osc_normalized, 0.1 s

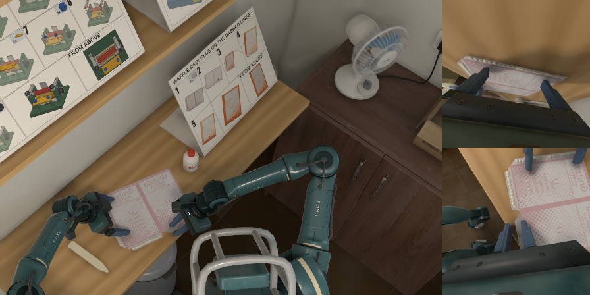R 387 -24 21, 15 50 -85, 98 0 17, 21. L 503 111 16, 0 -62 -79, 100 0 0, 110. Base. Camera -243 295 1551, 45 -32 -84, -48 -87 7

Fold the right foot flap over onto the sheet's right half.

[0.000, -0.005, -0.006, 0.000, 0.000, 0.000, 0.62, -0.001, -0.006, -0.012, 0.000, 0.000, 0.000, -0.99, 0.000, 0.000, 0.000]
